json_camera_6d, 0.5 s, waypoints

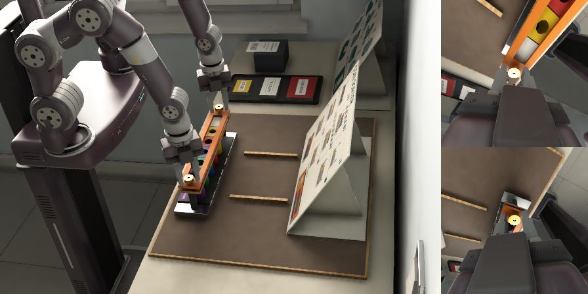R -83 76 1460, 12 79 60, -94 28 -18, 33. L -5 -123 1708, 13 79 60, -98 18 -2, 33. Base. Camera 1071, -12 -79 -60
{"right": {"position": [-0.083, 0.076, 1.460], "rotation": [0.307, 0.545, -0.780, -0.944, 0.279, -0.176], "gripper": 0.033}, "left": {"position": [-0.005, -0.123, 1.708], "rotation": [0.124, 0.586, -0.800, -0.984, 0.177, -0.023], "gripper": 0.033}, "base": [0.000, 0.000, 0.000]}

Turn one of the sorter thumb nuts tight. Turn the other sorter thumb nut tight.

{"right": {"position": [-0.084, 0.077, 1.461], "rotation": [0.986, -0.026, -0.167, -0.116, 0.612, -0.782], "gripper": 0.032}, "left": {"position": [-0.005, -0.123, 1.707], "rotation": [0.944, 0.083, -0.319, -0.302, 0.609, -0.734], "gripper": 0.033}, "base": [0.000, 0.000, 0.000]}
